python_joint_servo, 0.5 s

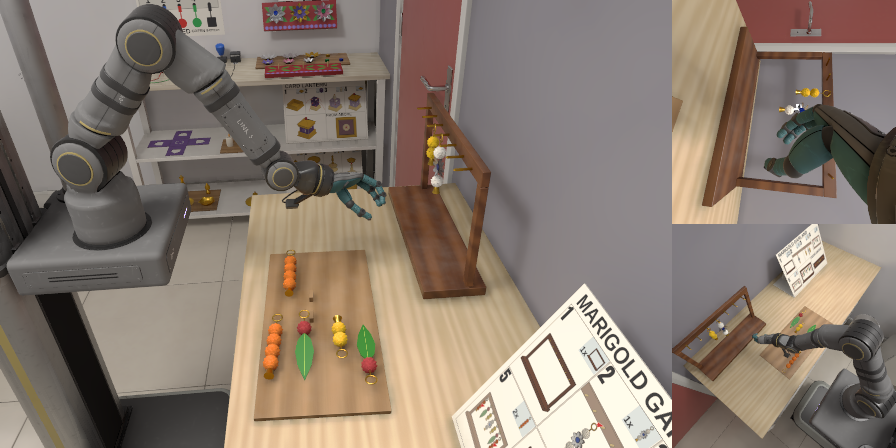R joints 11 31 10 120 -17 -37 -45, 587 12 152, 65 -33 -68, 64 73 25, 33, tips 12 17 104, 18 62 105, 4 62 105. Torso joints 587. Base. Camera 449 -884 703, 6 84 -55, 100 -8 -2
arm.servo_j([0.197, 0.534, 0.178, 2.102, -0.293, -0.649, -0.786])
arm.gripper.move(0.033)
arm.move_thumb(0.012, 0.017, 0.104)
arm.move_index(0.018, 0.062, 0.105)
arm.move_middle(0.004, 0.062, 0.105)
torso.move(0.587)
base.move(0.000, 0.000, 0.000)

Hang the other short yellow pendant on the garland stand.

arm.servo_j([0.563, 0.550, 0.291, 2.056, -0.442, -0.270, -0.367])
torso.move(0.588)
